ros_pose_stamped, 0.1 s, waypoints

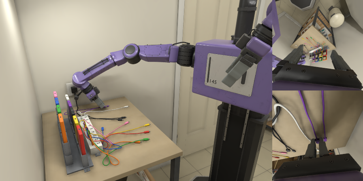R 361 -638 811, -47 24 -85, -45 -89 0, 15. L 349 98 1157, 17 -48 -86, 94 34 0, 94. Base. Camera 926 332 1343, -61 -70 -37, -74 67 -3
right_pose: {position: {x: 0.3605, y: -0.6385, z: 0.8109}, orientation: {x: -0.936, y: 0.221, z: 0.268, w: 0.063}}
right_gripper: {position: 0.0149}
left_pose: {position: {x: 0.3494, y: 0.0978, z: 1.1575}, orientation: {x: 0.554, y: 0.790, z: -0.151, w: 0.214}}
left_gripper: {position: 0.0940}
base: {forward: 0.0000, left: 0.0000, turn_left: 0.000}

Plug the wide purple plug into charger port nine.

right_pose: {position: {x: 0.3677, y: -0.6376, z: 0.8444}, orientation: {x: -0.962, y: 0.215, z: 0.161, w: 0.057}}
right_gripper: {position: 0.0000}
left_pose: {position: {x: 0.3484, y: 0.0983, z: 1.1578}, orientation: {x: 0.553, y: 0.791, z: -0.151, w: 0.214}}
